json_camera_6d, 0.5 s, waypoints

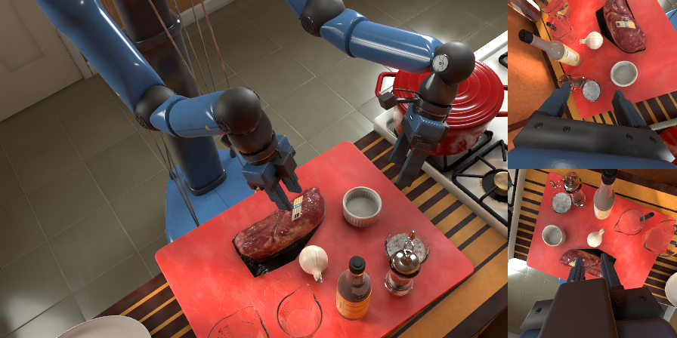R 66 51 897, 41 65 64, -47 75 -46, 32. L 296 -1 945, -25 83 50, 9 -49 87, 78. Camera 1046, -12 -57 -81
{"right": {"position": [0.066, 0.051, 0.897], "rotation": [0.783, 0.112, -0.612, -0.469, 0.753, -0.462], "gripper": 0.032}, "left": {"position": [0.296, -0.001, 0.945], "rotation": [-0.964, -0.261, -0.045, 0.092, -0.489, 0.868], "gripper": 0.078}}

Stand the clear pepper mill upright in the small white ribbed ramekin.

{"right": {"position": [0.104, 0.000, 0.924], "rotation": [0.812, 0.057, -0.580, -0.400, 0.778, -0.484], "gripper": 0.032}, "left": {"position": [0.287, 0.035, 0.941], "rotation": [-0.848, -0.126, -0.515, -0.473, -0.258, 0.842], "gripper": 0.078}}
